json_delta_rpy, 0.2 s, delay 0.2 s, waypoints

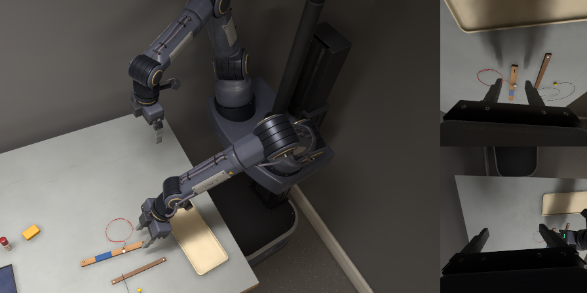R 473 -68 254, 0 0 -100, 0 100 0, 110. L 618 156 60, 43 -9 -90, 20 98 0, 50. Camera 836 654 1240, -41 -44 -80, -82 56 11

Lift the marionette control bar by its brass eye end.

{"right": {"position": {"x": -0.3, "y": 0.0, "z": -0.4}, "rotation": {"roll": 0.0, "pitch": -0.1, "yaw": 0.0}}, "left": {"position": {"x": 0.0, "y": 0.0, "z": -6.0}, "rotation": {"roll": -0.2, "pitch": 0.4, "yaw": -0.1}}}
